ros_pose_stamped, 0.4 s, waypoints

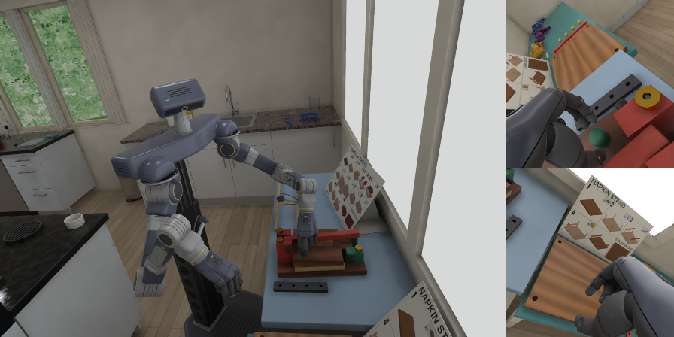R 414 -359 242, 0 0 -100, 99 17 0, 18, tips 15 24 125, 16 69 125, 7 44 74, -10 40 66, -22 39 59. L 499 13 109, 0 0 -100, -30 95 0, 36, tips 15 -21 125, 23 -72 126, 6 -72 125, -10 -40 67, -21 -39 60. Base. Camera 820 -789 887, -48 76 -43, 87 47 -13
right_pose: {position: {x: 0.4141, y: -0.3592, z: 0.2421}, orientation: {x: 0.643, y: 0.766, z: -0.001, w: 0.001}}
right_gripper: {position: 0.0178}
right_thumb: {thumb_x: 0.0150, thumb_y: 0.0236, thumb_z: 0.1248}
right_index: {index_x: 0.0156, index_y: 0.0691, index_z: 0.1254}
right_middle: {middle_x: 0.0066, middle_y: 0.0438, middle_z: 0.0738}
right_ring: {ring_x: -0.0099, ring_y: 0.0400, ring_z: 0.0657}
right_little: {little_x: -0.0216, little_y: 0.0391, little_z: 0.0590}
left_pose: {position: {x: 0.4990, y: 0.0132, z: 0.1093}, orientation: {x: 0.153, y: -0.988, z: 0.001, w: 0.003}}
left_gripper: {position: 0.0362}
left_thumb: {thumb_x: 0.0146, thumb_y: -0.0210, thumb_z: 0.1248}
left_index: {index_x: 0.0234, index_y: -0.0720, index_z: 0.1257}
left_middle: {middle_x: 0.0064, middle_y: -0.0723, middle_z: 0.1252}
left_ring: {ring_x: -0.0100, ring_y: -0.0398, ring_z: 0.0665}
left_little: {little_x: -0.0215, little_y: -0.0386, little_z: 0.0598}
base: {forward: 0.0000, left: 0.0000, turn_left: 0.000}

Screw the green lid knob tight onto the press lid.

right_pose: {position: {x: 0.4142, y: -0.3592, z: 0.2422}, orientation: {x: 0.643, y: 0.766, z: -0.001, w: 0.001}}
right_gripper: {position: 0.0177}
right_thumb: {thumb_x: 0.0152, thumb_y: 0.0228, thumb_z: 0.1248}
right_index: {index_x: 0.0155, index_y: 0.0690, index_z: 0.1254}
right_middle: {middle_x: 0.0065, middle_y: 0.0439, middle_z: 0.0739}
right_ring: {ring_x: -0.0099, ring_y: 0.0399, ring_z: 0.0657}
right_little: {little_x: -0.0214, little_y: 0.0391, little_z: 0.0590}
left_pose: {position: {x: 0.4986, y: 0.0137, z: 0.0919}, orientation: {x: 0.153, y: -0.988, z: 0.001, w: 0.002}}
left_thumb: {thumb_x: 0.0151, thumb_y: -0.0219, thumb_z: 0.1243}
left_index: {index_x: 0.0232, index_y: -0.0720, index_z: 0.1256}
left_middle: {middle_x: 0.0066, middle_y: -0.0727, middle_z: 0.1253}
left_ring: {ring_x: -0.0101, ring_y: -0.0399, ring_z: 0.0656}
left_little: {little_x: -0.0212, little_y: -0.0386, little_z: 0.0599}
base: {forward: -0.0001, left: 0.0000, turn_left: 0.000}
